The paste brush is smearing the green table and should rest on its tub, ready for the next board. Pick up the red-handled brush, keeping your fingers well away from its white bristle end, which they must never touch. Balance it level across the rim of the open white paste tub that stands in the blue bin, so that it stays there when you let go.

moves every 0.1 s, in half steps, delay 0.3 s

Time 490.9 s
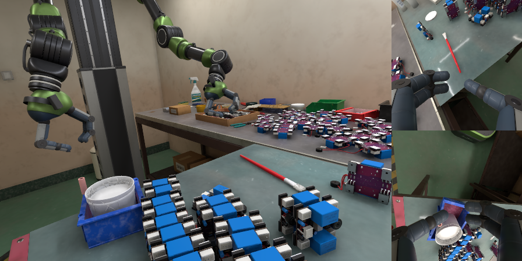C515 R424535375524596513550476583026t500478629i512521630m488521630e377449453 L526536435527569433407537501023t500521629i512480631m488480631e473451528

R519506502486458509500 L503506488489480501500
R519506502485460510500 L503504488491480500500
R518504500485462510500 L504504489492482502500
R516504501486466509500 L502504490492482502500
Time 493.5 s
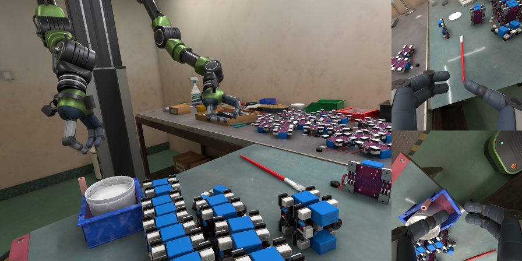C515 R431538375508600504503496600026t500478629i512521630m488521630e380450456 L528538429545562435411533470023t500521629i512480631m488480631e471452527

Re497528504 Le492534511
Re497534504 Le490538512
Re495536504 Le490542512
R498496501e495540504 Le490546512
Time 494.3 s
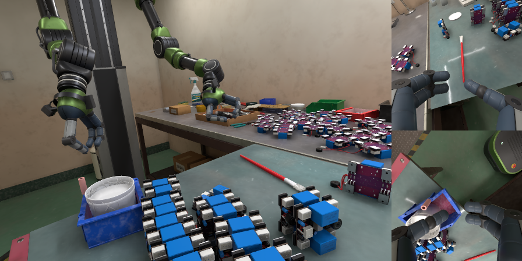C515 R431537375508600504503496600026t500478629i512521630m488521630e378460459 L528538429545562435411533470023t500521629i512480631m488480631e467464531

Re498552501 Le491556509
Re500550500 Le495556507
Re502550499 Le495554507
Re501550497 Le495554504
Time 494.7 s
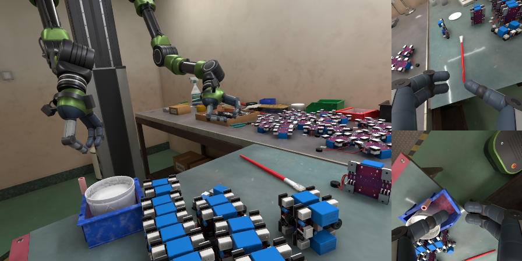C515 R431537375508600504503496600026t500478629i512521630m488521630e377472461 L528538429545562435411533470023t500521629i512480631m488480631e464476534

Re503550496 Le497554504
Re503550496 Le499554503
Re504548494 Le500554500
Re505548493 Le500552500
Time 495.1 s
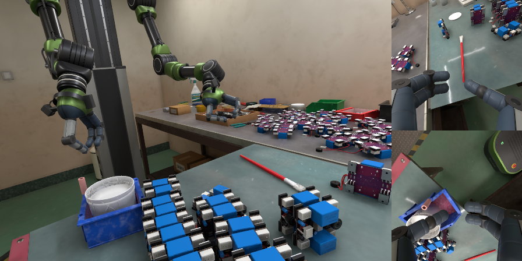C515 R431537375508600504503496600026t500478629i512521630m488521630e376481461 L528538429545562435411533470023t500521629i512480631m488480631e462486536

Re505546493 Le502552499
Re507546492 Le501550497
Re506544490 Le503550496
Re506544490 Le505548496
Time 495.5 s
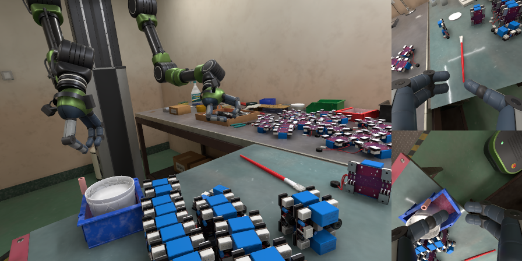C515 R431537375508600504503496600026t500478629i512521630m488521630e376488461 L528538429545562435411533470023t500521629i512480631m488480631e462493536

Re508544489 Le505548496
Re508544489 Le506548495
Re507544488 Le505548493
R499500503e509542487 Le507548492
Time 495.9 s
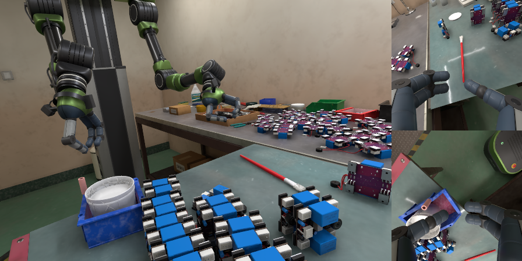C515 R431537375508600504503496600026t500478629i512521630m488521630e377498460 L528538429545562435411533470023t500521629i512480631m488480631e462504536

Re509538487 Le507542492
Re508530489 Le507536492
Re506524490 Le505528493
Re506520490 L499500503e506524495
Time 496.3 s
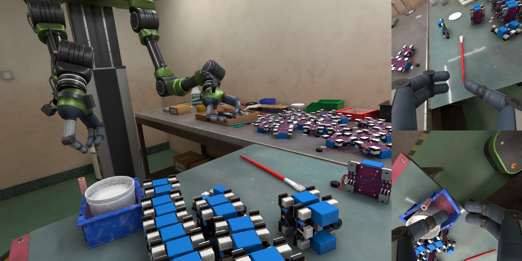C515 R431537375508600504503496600026t500478629i512521630m488521630e378504458 L528538429545562435411533470023t500521629i512480631m488480631e463511536

Le505520496
R498500501
Re504508494 Le505510496
L498500501
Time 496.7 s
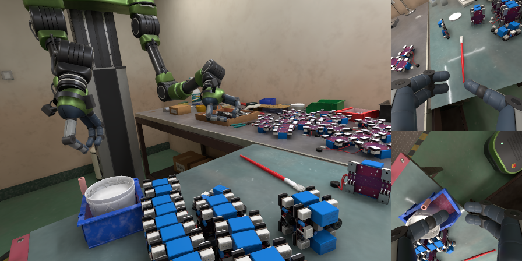C515 R431537375508600504503496600026t500478629i512521630m488521630e379509457 L528538429545562435411533470023t500521629i512480631m488480631e463516535

hold
hold
hold
hold
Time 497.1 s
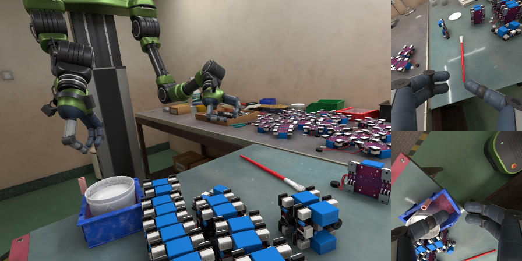C515 R431537375508600504503496600026t500478629i512521630m488521630e380511456 L528538429545562435411533470023t500521629i512480631m488480631e464519534

hold
Re503504496 Le503506496
hold
Re505512493 Le505514496
Re505514493 L500496500e505516493
Re506518490 Le507522492
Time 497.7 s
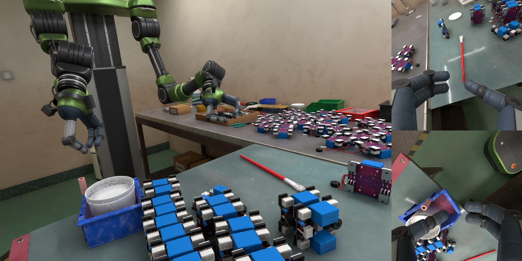C515 R431538375508600504503496600026t500478629i512521630m488521630e380512456 L528538429545562435411533470023t500521629i512480631m488480631e464519534

R499496503e508520489 Le507524492
Re508522489 L499496503e507526492
Re509524487 Le509530491
Re511526486 Le510532488
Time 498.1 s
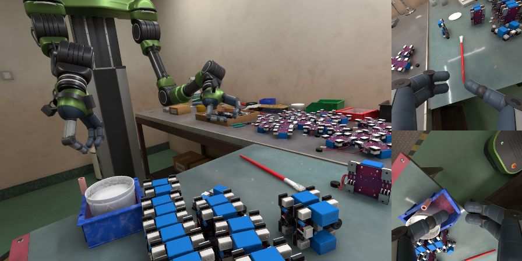C515 R431537375508600504503496600026t500478629i512521630m488521630e380514455 L528538429545562435411533470023t500521629i512480631m488480631e464522534

Re512528483 Le510534488
Re512530483 Le511536486
R498498501e514532482 Le513538485
Re513532480 Le514540484
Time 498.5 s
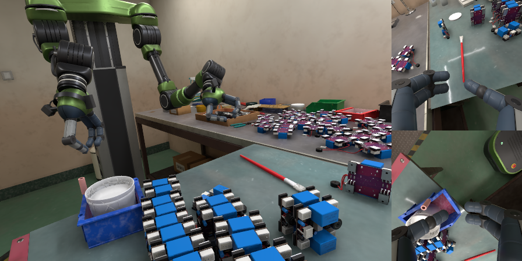C515 R431537375508600504503496600026t500478629i512521630m488521630e382519454 L528538429545562435411533470023t500521629i512480631m488480631e466527532

Re515532480 Le514540484
Re515532480 Le515538481
Re515530480 Le515538481
Re515530480 Le515538481
